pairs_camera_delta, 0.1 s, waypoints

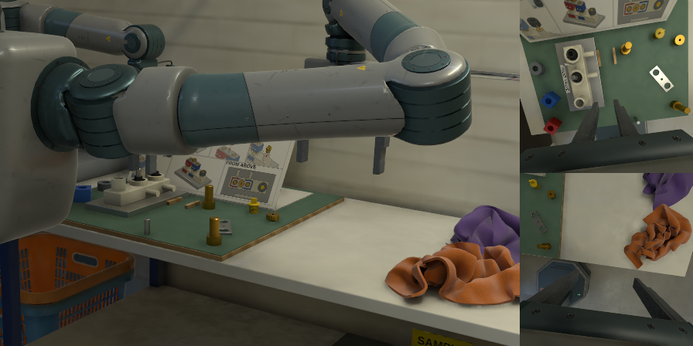R 133 -21 1327, -4 97 22, 86 15 -49, 128. L -246 -14 1676, -4 97 23, 86 15 -49, 35. Base. Camera 495, 4 -97 -23

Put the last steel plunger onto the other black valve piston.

R: position x=+0 y=+0 z=+0 rotation rx=+0.1 ry=+0.0 rz=-0.1 | L: position x=+22 y=+61 z=-98 rotation rx=-0.6 ry=-0.5 rz=-0.2 | base forward=+0 left=+0 turn_left=+0.0
